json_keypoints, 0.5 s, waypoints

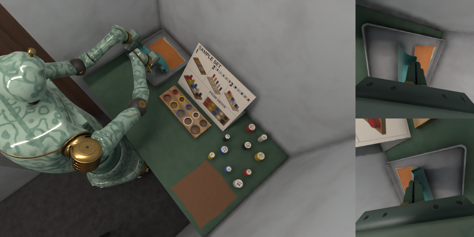R 638 31 101, 56 -9 -82, -81 11 -57, 2. L 660 227 102, 56 -7 -83, 82 -12 56, 2. Base. Camera 212 -571 1164, 23 25 -94, 71 -71 -1
{"right": {"points": [570.7, 41.9, 199.2, 647.2, 29.6, 106.9, 629.1, 32.2, 94.3]}, "left": {"points": [593.0, 235.2, 201.1, 669.0, 225.5, 108.2, 651.5, 228.1, 96.0]}, "base": [0.0, 0.0, 0.000]}

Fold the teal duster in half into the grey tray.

{"right": {"points": [557.6, 44.2, 182.1, 627.7, 32.2, 84.6, 605.9, 35.4, 71.9]}, "left": {"points": [580.0, 237.1, 183.5, 647.7, 229.1, 84.3, 630.5, 231.6, 74.4]}, "base": [0.4, 0.9, 0.000]}
